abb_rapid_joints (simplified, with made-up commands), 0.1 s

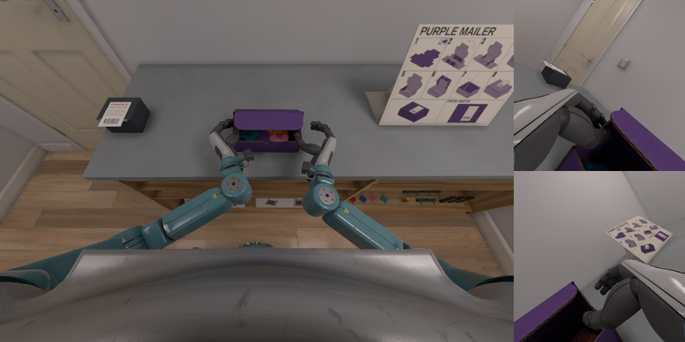R joints 10 29 -46 119 -63 -62 156, 502 -150 867, 87 45 -20, 48 -86 16, 45, tips 15 17 124, 21 77 126, 4 77 125. L joints 24 14 -58 103 -66 -76 161, 533 73 863, 92 -36 -15, -38 -92 -10, 0, tips 16 -38 124, 21 -52 124, 4 -51 125. Torso joints 244. Base. Head 0 63. Camera 157 0 1278, 45 0 -89, 0 -100 0
T_ROB_R: MoveAbsJ [10.2,29.0,-46.3,119.4,-62.5,-62.5,155.6], v10, fine, tool0;
T_ROB_R: g_MoveTo 44.9;
T_ROB_R: Set_thumb [14.8,17.1,124.2];
T_ROB_R: Set_index [21.2,76.9,125.5];
T_ROB_R: Set_middle [3.9,77.0,125.3];
T_ROB_L: MoveAbsJ [23.6,13.7,-58.5,103.2,-66.1,-76.4,161.3], v10, fine, tool0;
T_ROB_L: g_MoveTo 0.0;
T_ROB_L: Set_thumb [15.6,-37.8,123.9];
T_ROB_L: Set_index [21.4,-51.9,123.9];
T_ROB_L: Set_middle [4.3,-51.1,125.4];
Set_torso [244.5];
Set_base [0.0,0.0,0.0];
Set_head [0.0,63.1];

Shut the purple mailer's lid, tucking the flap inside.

T_ROB_R: MoveAbsJ [10.7,39.8,-45.0,123.2,-55.8,-54.9,154.8], v500, fine, tool0;
T_ROB_R: g_MoveTo 47.1;
T_ROB_R: Set_thumb [15.0,15.6,124.2];
T_ROB_R: Set_index [21.2,77.8,125.5];
T_ROB_R: Set_middle [3.9,77.8,125.2];
T_ROB_L: MoveAbsJ [23.6,13.7,-58.5,103.2,-65.7,-76.1,161.0], v20, fine, tool0;
T_ROB_L: Set_thumb [15.8,-53.8,118.1];
T_ROB_L: Set_index [20.4,-43.1,120.2];
T_ROB_L: Set_middle [4.4,-44.8,121.5];
